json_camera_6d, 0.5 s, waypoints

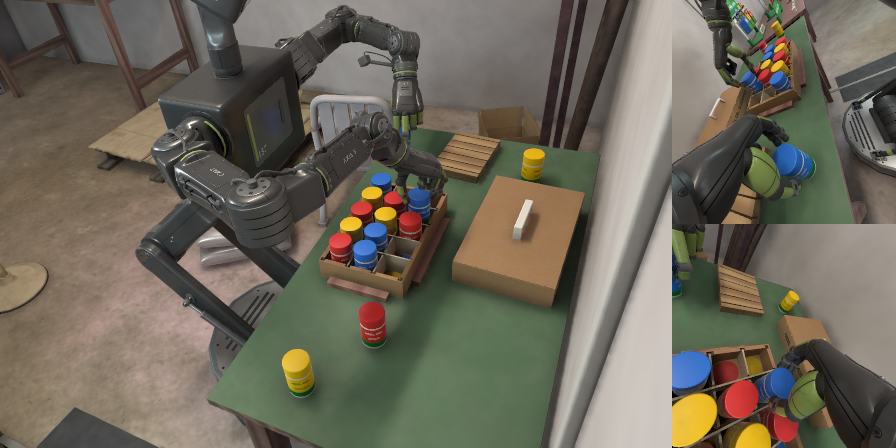R 177 -62 1156, 10 75 65, 94 -29 18, 40, tips 15 19 124, 24 74 125, 6 74 125, -10 43 56, -22 41 51. L 169 -233 1406, 10 76 64, 6 -65 76, 59, tips 15 -10 124, 24 -84 125, 6 -84 126, -10 -40 66, -21 -39 60. Base. Camera 821, -10 -76 -65
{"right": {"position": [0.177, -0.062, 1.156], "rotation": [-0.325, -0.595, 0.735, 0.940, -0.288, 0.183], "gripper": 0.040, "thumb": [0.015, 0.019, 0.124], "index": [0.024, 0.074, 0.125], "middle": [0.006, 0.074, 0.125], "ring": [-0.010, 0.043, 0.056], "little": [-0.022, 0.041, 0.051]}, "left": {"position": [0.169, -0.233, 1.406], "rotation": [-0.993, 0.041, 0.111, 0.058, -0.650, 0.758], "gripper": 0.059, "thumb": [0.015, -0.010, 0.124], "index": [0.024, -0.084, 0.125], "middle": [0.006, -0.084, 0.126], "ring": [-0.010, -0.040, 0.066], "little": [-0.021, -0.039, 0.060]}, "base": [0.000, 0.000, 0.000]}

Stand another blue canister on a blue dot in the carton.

{"right": {"position": [0.180, -0.044, 1.172], "rotation": [-0.326, -0.595, 0.735, 0.940, -0.290, 0.182], "gripper": 0.026, "thumb": [0.016, 0.037, 0.121], "index": [0.023, 0.064, 0.124], "middle": [0.006, 0.065, 0.122], "ring": [-0.010, 0.043, 0.056], "little": [-0.021, 0.041, 0.051]}, "left": {"position": [0.169, -0.233, 1.406], "rotation": [-0.993, 0.042, 0.111, 0.058, -0.650, 0.758], "gripper": 0.059, "thumb": [0.015, -0.009, 0.124], "index": [0.024, -0.084, 0.125], "middle": [0.006, -0.084, 0.126], "ring": [-0.010, -0.040, 0.066], "little": [-0.021, -0.039, 0.059]}, "base": [0.000, 0.000, 0.000]}
